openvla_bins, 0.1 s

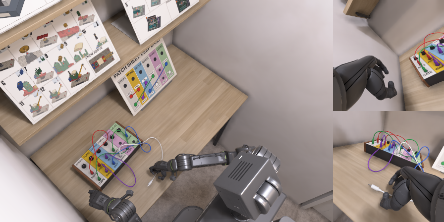R -53 334 1361, -29 76 58, -83 -50 24, 13, tips 14 22 91, 14 57 91, 5 37 63, -9 33 56, -18 33 50. L -294 370 1135, -36 34 87, 82 55 12, 12, tips 14 -22 90, 14 -57 92, 5 -37 62, -8 -34 55, -18 -33 50. Base. Camera 2187, 6 -51 -86

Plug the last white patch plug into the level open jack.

128 128 128 128 128 128 40 128 128 128 128 128 128 128 128 128 128 128 128 128 128 128 128 128 128 128 128 128 38 128 128 128 128 128 128 128 128 128 128 128 128 128 128 128 128 128 128
